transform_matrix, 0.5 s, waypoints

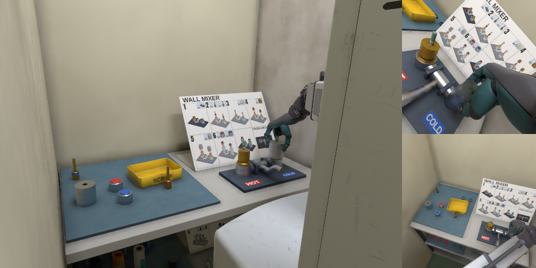R 650 -315 102, 0 -1 -100, 93 36 0, 49, tips 15 15 122, 24 78 123, 6 78 123, -8 29 65, -17 31 57. Base. Camera -147 353 433, 88 -39 -28, -40 -92 2
matrix: -0.356 0.934 0.004 0.650 0.934 0.356 -0.011 -0.315 -0.012 0.000 -1.000 0.102; gripper: 0.049; thumb: 0.015 0.015 0.122; index: 0.024 0.078 0.123; middle: 0.006 0.078 0.123; ring: -0.008 0.029 0.065; little: -0.017 0.031 0.057
base: 0.000 0.000 0.000

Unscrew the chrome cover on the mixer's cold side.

matrix: -0.398 0.918 0.004 0.648 0.918 0.398 0.004 -0.314 0.002 0.005 -1.000 0.102; gripper: 0.053; thumb: 0.015 0.013 0.122; index: 0.024 0.082 0.123; middle: 0.005 0.082 0.123; little: -0.016 0.031 0.058
